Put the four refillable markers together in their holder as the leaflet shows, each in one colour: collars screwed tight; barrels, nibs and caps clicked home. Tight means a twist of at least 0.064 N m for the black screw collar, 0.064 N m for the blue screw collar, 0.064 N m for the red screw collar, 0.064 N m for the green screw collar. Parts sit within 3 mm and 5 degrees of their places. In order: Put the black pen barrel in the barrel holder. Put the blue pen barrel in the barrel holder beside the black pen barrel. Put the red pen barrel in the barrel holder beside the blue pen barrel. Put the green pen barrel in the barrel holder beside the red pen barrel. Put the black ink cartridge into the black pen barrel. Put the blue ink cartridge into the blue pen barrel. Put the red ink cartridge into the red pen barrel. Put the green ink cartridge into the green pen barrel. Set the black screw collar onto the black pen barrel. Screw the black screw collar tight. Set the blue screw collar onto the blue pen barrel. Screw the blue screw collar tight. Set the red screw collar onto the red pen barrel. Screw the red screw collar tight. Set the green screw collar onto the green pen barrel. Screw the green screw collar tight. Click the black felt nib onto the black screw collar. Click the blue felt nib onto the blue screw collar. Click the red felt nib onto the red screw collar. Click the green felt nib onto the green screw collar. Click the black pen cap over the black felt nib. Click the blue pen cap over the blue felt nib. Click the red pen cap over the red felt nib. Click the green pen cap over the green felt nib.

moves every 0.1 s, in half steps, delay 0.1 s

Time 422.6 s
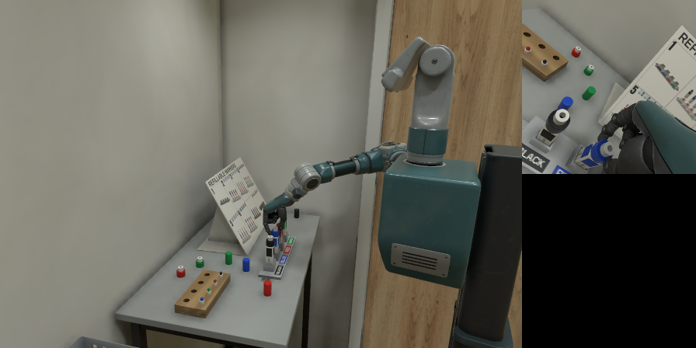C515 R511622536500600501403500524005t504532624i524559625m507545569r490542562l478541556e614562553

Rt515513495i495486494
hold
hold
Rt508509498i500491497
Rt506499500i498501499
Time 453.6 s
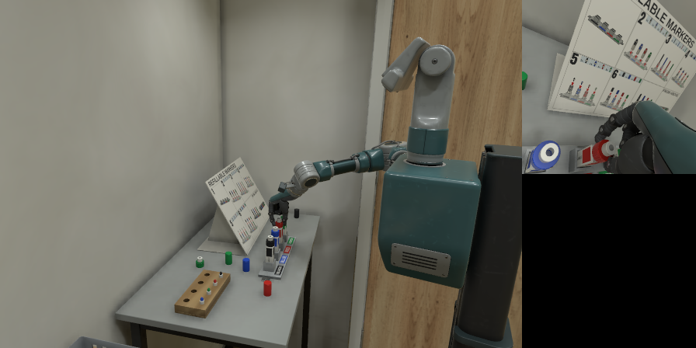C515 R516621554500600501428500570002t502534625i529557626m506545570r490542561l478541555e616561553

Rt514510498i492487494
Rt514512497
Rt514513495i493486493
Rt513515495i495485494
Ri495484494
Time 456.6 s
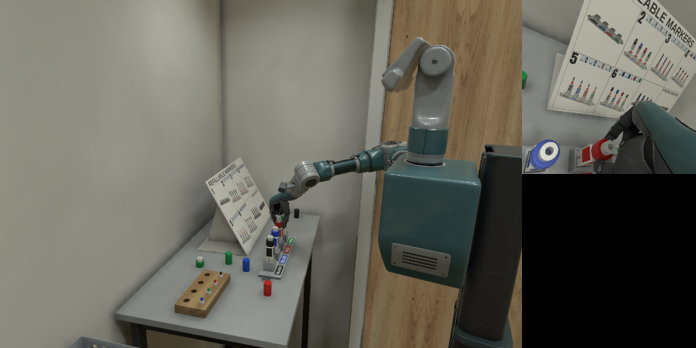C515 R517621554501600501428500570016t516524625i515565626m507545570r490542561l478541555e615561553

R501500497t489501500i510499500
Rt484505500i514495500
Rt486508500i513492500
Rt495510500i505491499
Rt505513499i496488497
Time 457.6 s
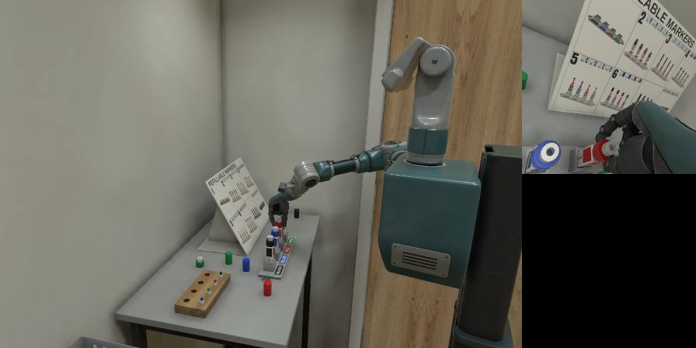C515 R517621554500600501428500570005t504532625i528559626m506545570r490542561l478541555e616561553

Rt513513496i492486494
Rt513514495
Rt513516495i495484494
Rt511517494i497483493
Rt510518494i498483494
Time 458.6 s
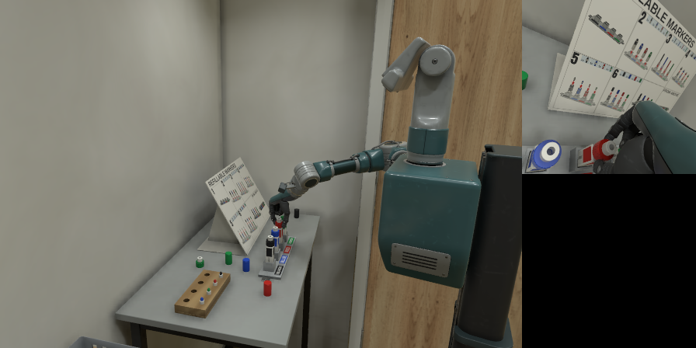C515 R516621553501600501428500570018t516523625i515566626m507545570r490542561l478541555e615561553

Rt485504500i513496500
Rt485508500i515493500
Rt491509499i509492499
Rt502511499i500489498
Rt510514499i492485496
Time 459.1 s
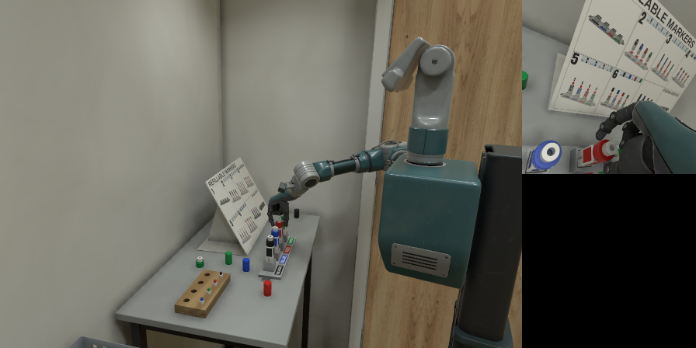C515 R516621554501600501428500570007t499531625i531559626m506545570r490542561l478541555e615561553

Rt513515498i491484495
Rt514509499i493487495
Ri493487495
Rt514510498i492487494
Rt514512497
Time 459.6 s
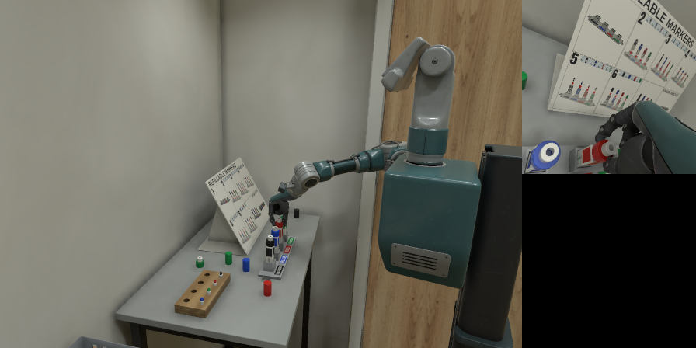C515 R516621554500600501428500570006t505531625i526559626m506545570r490542561l478541555e616561553

Rt513514496i493486493
Rt513515495
Rt512516494i495484493
Rt511518494i498483494
hold
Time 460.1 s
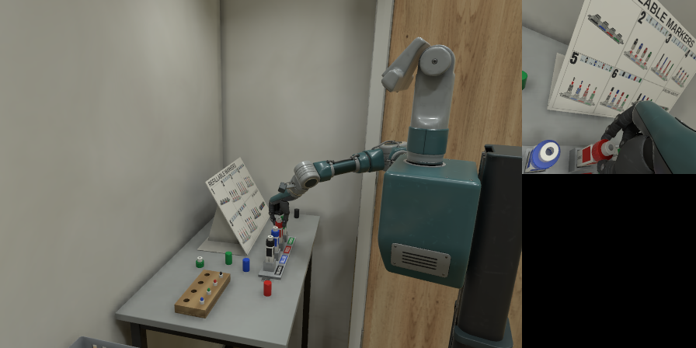C515 R517621554501600501428500570012t514527625i516562626m506545570r490542561l478541555e616561553

Rt502499499i499502500
Rt500496500i498504500
Rt499496500i499504500
Rt494498500i505502500
Rt487502500i511499500
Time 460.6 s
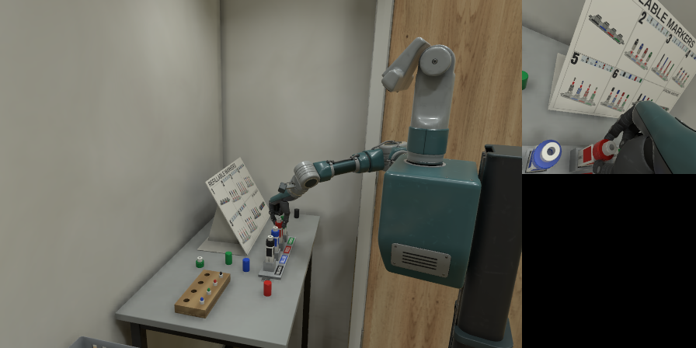C515 R516621553501600501428500570017t516524625i515566626m507545570r490542561l478541555e615561553

Rt484506500i515494500
R502500499t488508500i511492500
Rt497510500i503490499
Rt507514499i495487497
Rt513516498i491484495
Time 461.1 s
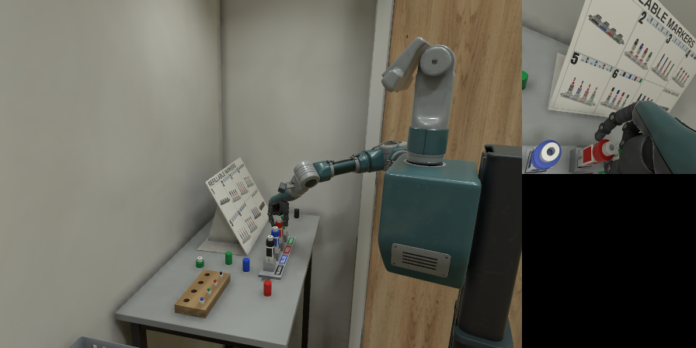C515 R516621554501600501428500570004t500532625i531558626m506545570r490542561l478541555e615561553

Rt514510499i492487495
Rt514508499
Rt514509498
Rt513511497i493486494
Rt513513496i493486493
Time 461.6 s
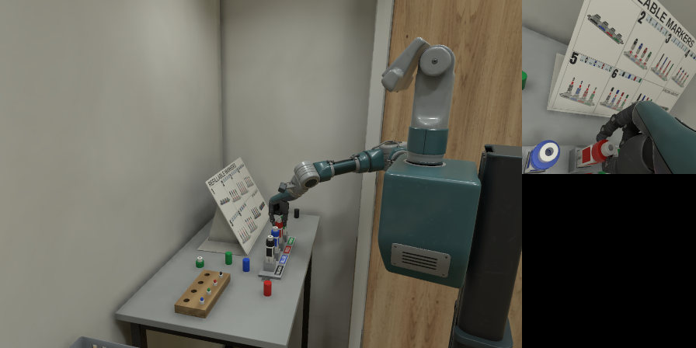C515 R517621554500600501429500570006t505531625i527559626m506545570r490542561l478541555e616561553

Rt513514495i493485493
Rt512516495
Rt512517494i497484494
hold
Rt504500500i497501500
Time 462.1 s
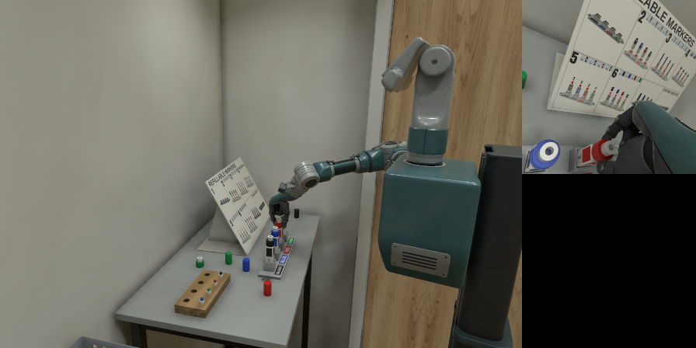C515 R517622554501600501429500570012t514527625i517562626m506545570r490542561l478541555e616561553

Rt502497500i498504500
Rt501496500i499505500
Rt497497500i502503500
Rt490500500i509500500
Rt485505500i514495500
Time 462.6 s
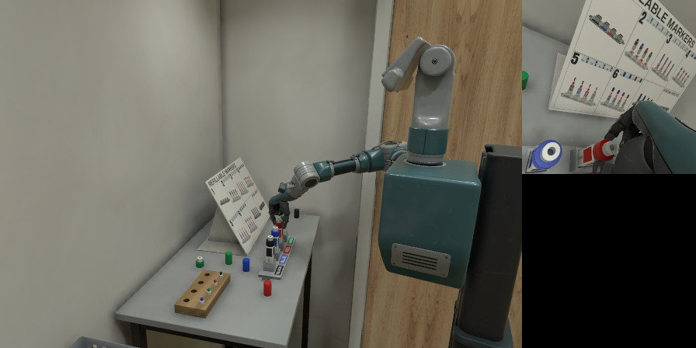C515 R516622554501600501428500570018t514523625i516567626m506545570r490542561l478541555e615561553

Rt485508500i514492500
Rt493509499i507492499
Rt504512499i498489498
Rt512515498i492485495
Rt512515498i491484495
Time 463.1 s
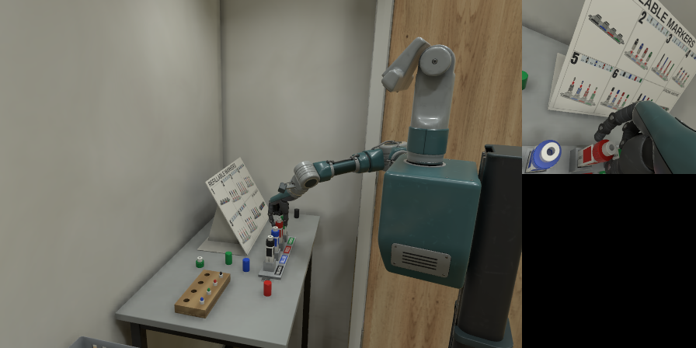C515 R517622554501600501428500570003t501534625i530557626m506545570r490541561l478541555e615561553

Rt514509499i493487495
Ri493487495
Rt514510498i492486494
Rt514512496i492486493
Ri492485493
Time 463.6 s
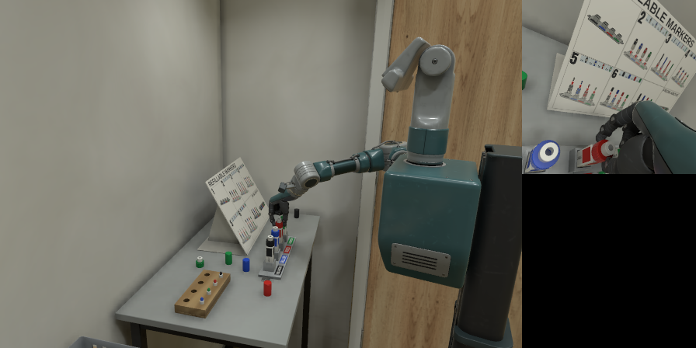C515 R517621554500600501428500570007t506530625i526560626m506545570r490542561l478541555e616561553

Rt513516494
Ri495484494
hold
Rt508519494
Rt501499499i499503500
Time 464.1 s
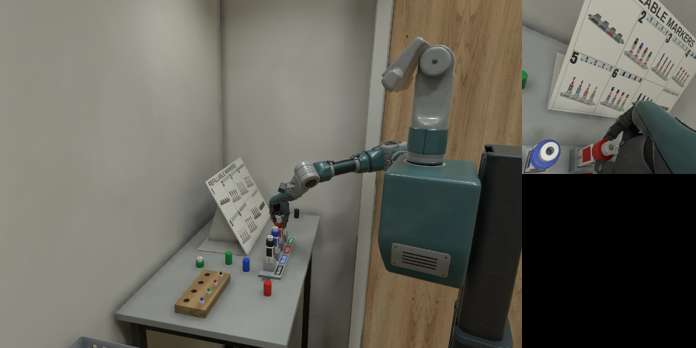C515 R517622554501600501428500570012t516527625i515562626m506545570r490542561l478541555e616561553

Rt500496499i499505500
Rt498496500i501505500
Rt492499500i506502500
Rt486503500i512498500
Rt484507500i515493500
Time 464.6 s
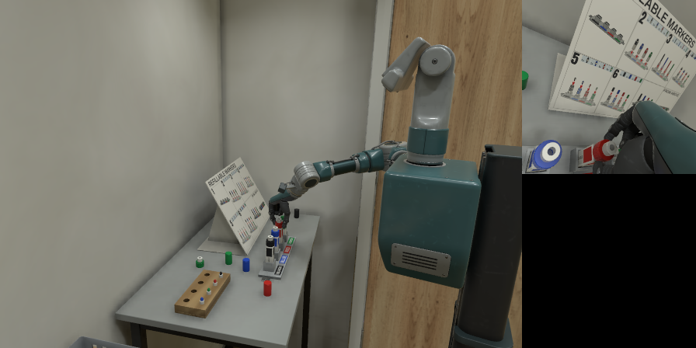C515 R516622554501600501428500570017t509524625i521566626m506545570r490542561l478541555e615561553

Rt489508500i510492500
Rt499511500i501490499
Rt509514499i494486496
Rt513516498i491483494
Rt514509499i492487495
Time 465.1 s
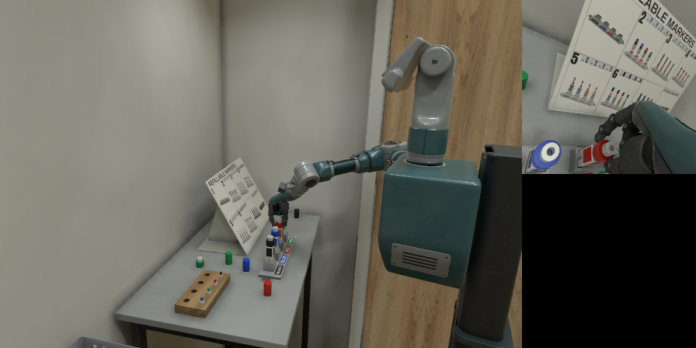C515 R517622554501600501428500570002t501534625i530557626m506545570r490542561l478541555e615561553

Rt514509499
Rt514510498
Rt513512497i494486494
Rt513514495i493486493
Rt513515495
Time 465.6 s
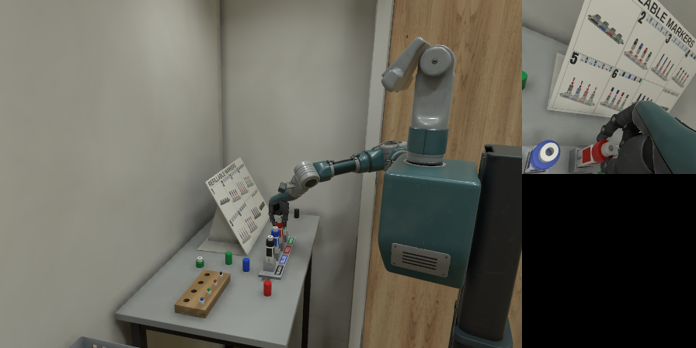C515 R517621554500600501428500570008t507530625i525560626m506545570r490541561l478541555e616561553

Rt512517494i495484493
Rt510518494i497484494
Rt509519494
Rt502500499i498501500
Rt500497499i499505500
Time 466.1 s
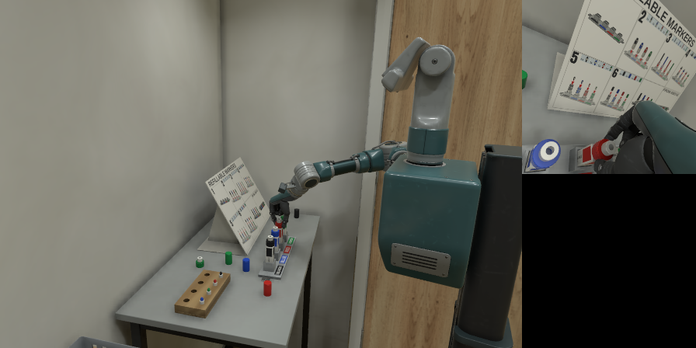C515 R517622554501600501428500570013t517526625i515563626m506545570r490542561l478541555e616561553

Rt499496500
Rt495498500i504503500
Rt489501500i510499500
R502500499t484506500i514495500
Rt486508500i513492500
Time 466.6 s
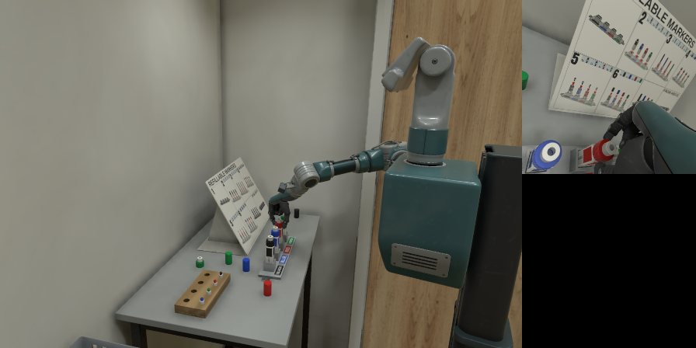C515 R516622554501600501428500570015t505525625i525565626m506545570r490541561l478541555e615561553

Rt495510500i506491499
Rt506513499i497488497
Rt512515498i491484495
Rt514509499
Ri493487495
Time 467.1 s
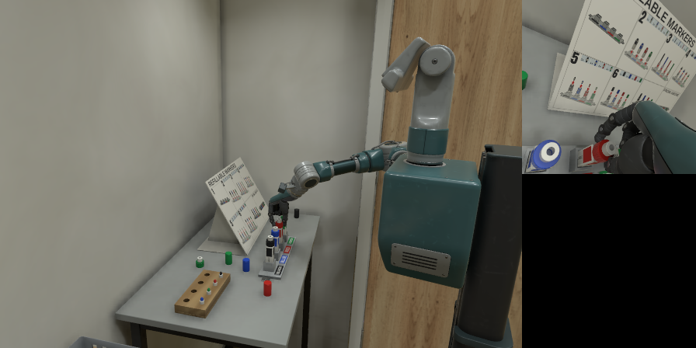C515 R516622554500600501428500570002t502534625i529557626m506545570r490541561l478541555e615561553

Rt514509499i493487495
Rt513511497i492487494
Rt514512496
Rt514514495i493486493
Rt513516495i494485494
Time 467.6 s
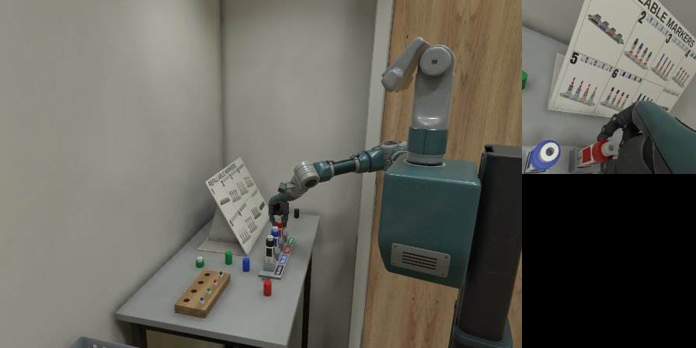C515 R517622554500600501428500570010t509528625i523561626m506545570r490541561l478541555e616561553

Ri495484494
Rt510519494
Rt503500499i497501500
Rt502498499i498503500
Rt502496500i499505500
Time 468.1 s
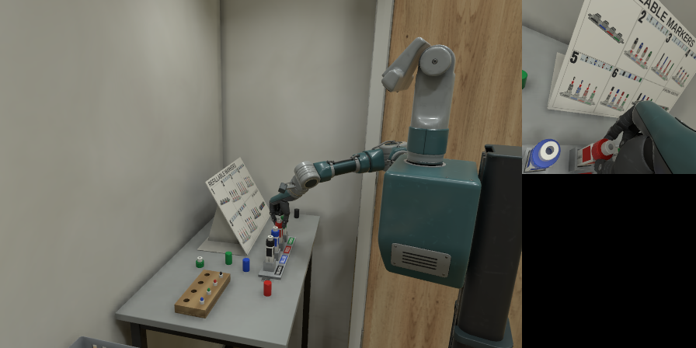C515 R517622554501600501428500570013t514526625i515563626m506545570r490542561l478541555e616561553

Rt499497500i501504500
Rt492500500i508501500
Rt485504500i513496500
Rt485508500i515493500
R501500497t491509500i508492499
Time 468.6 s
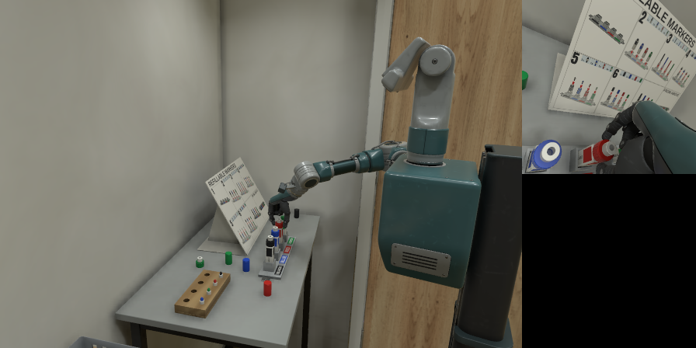C515 R517622554501600501428500570015t504525625i525565626m506545570r490542561l478541555e615561553

Rt502511500i500489498
Rt510515499i492485496
Rt513515498i491484495
Rt514509499i492487496
Ri493487495
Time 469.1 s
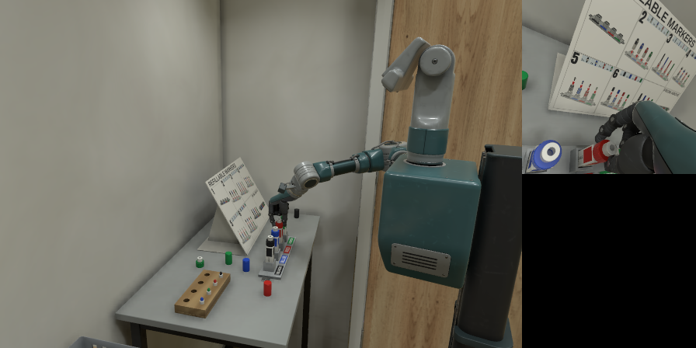C515 R516622554500600501428500570002t501534625i528557626m506545570r490541561l478541555e615561553

Rt515510498
Rt515512496i494486493
Ri494486493
Rt515514495i493486493
Rt515515495
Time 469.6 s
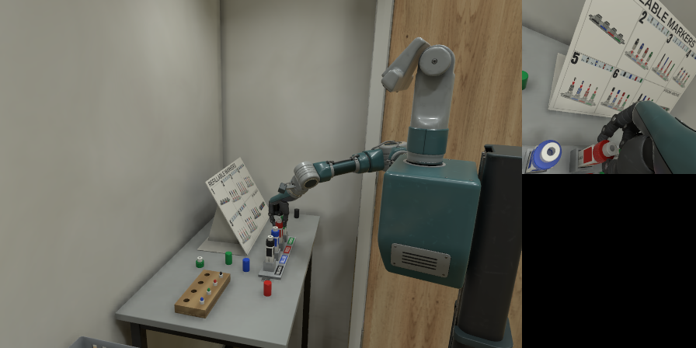C515 R516622554500600501428500570008t505529624i522560626m506545570r490542561l478541555e615561553

Rt515517495i496485494
hold
Rt509512497i500488496
Rt508502499i499498499
Rt509494500i499506500
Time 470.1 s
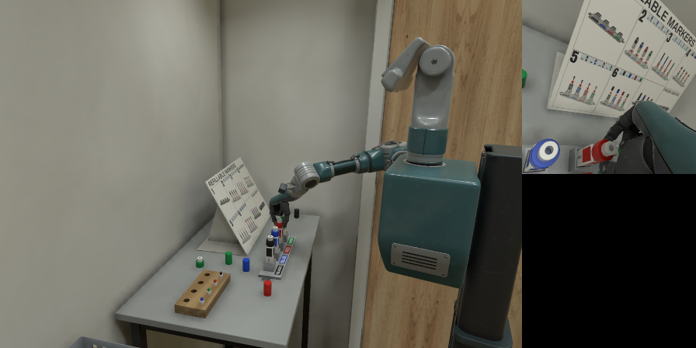C515 R517622554501600501428500570010t508528624i516561625m506545570r490541561l478541555e616561553

Ri499506500
Rt505496500
hold
Rt498499500
Rt500501500
Rt500501500i500501500m500500502r500500501
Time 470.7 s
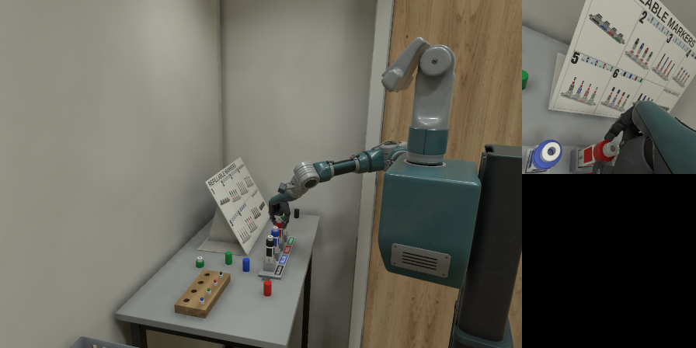C515 R517622554501600501428500570018t515523624i515567625m507545570r490541562l478541555e615561553

Rt500502500i500502500r500500502l500500502
Rm500500502l501498504
Rt500496500i500506500m500500502r500500502
R501498497t500495500i500506500r500500502
Rm500499501
Rr500499501l500500501
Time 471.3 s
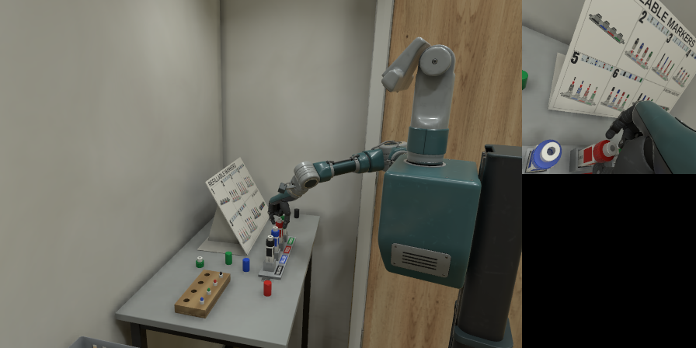C515 R517622554501600501428500570025t515520624i515574625m507545573r490541565l479539559e615561553

R498488497m500499501r500499501
R495466496
R479448489500496500500
R447448474500488500500
R417454464500480500500
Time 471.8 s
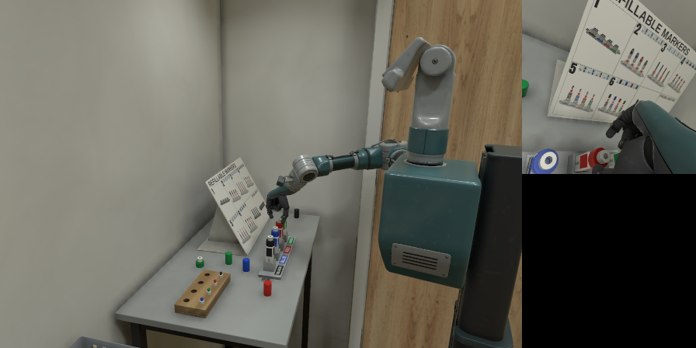C515 R512613552500600500426500567025t515519624i515574625m507544574r490540566l478539560e611559553

R402458459500478500500e414488505
R401458460500478500500e411486500
R402458459501478502500e411484496
R404460458501478502500
R401466457501478502500
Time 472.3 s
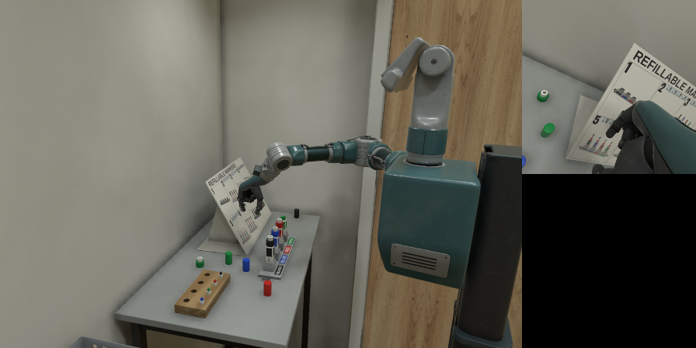C515 R486603541501600501414500551025t515519624i515574625m507544574r490540566l478539560e587556553

R399476456500478500500
R398492455500478500500
R401510457499478503500
R408534460499480503500
R421560466501482502500e429526464
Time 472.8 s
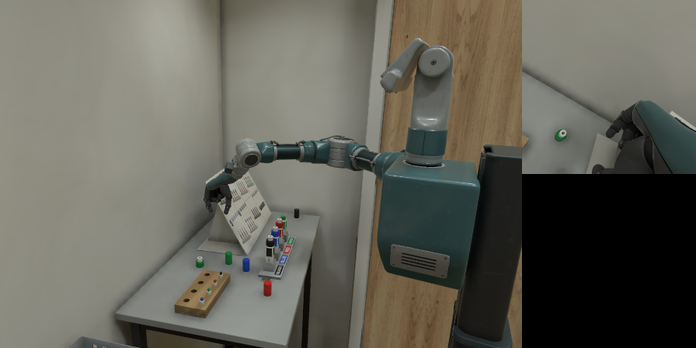C515 R458605530501600500405501532025t515519624i515575625m507544574r490540566l478539560e564557545

R438582472501486502500e445534468
R457598479501490502500
R475606485
R486598492499498503500
R495580496
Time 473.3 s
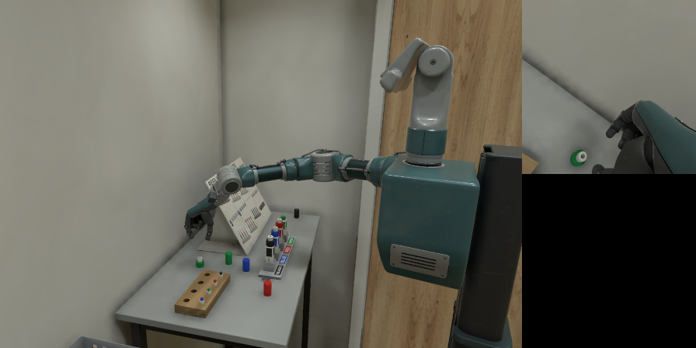C515 R448629526500600500403500525025t515519624i515575625m507544574r490540566l478539560e553568538

R501556497
R502528496
hold
hold
R503520498
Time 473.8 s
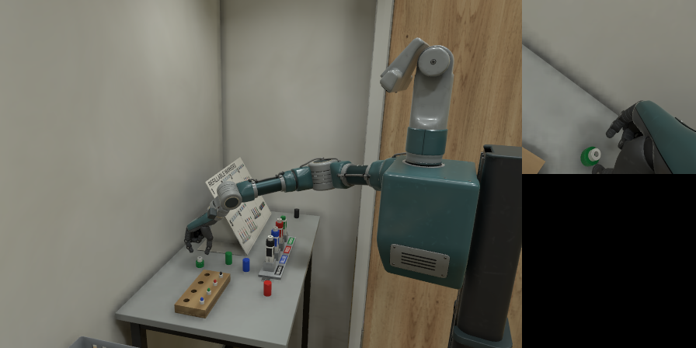C515 R448634526500600500403500525025t515519624i515575625m507544574r490540566l478539560e553573537

R503542498502500499500e495514491
R503550498
R501540497
R502526496
hold
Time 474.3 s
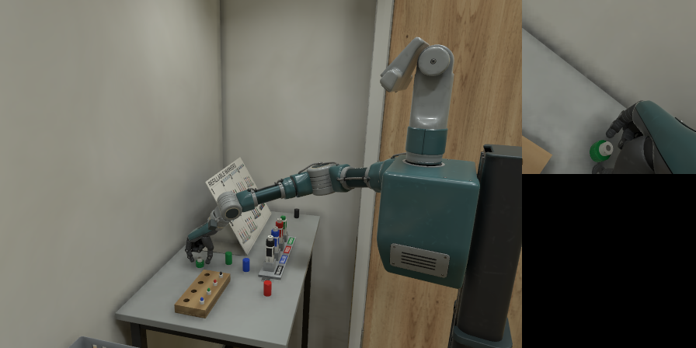C515 R449645526500600500403500525025t515519624i515575625m507544574r490540566l478539560e552577535

hold
R501498497
Rt500502500i500497500
Rt500504500i500495500
Ri500495500
Rt500504500i500495500
Ri500495500
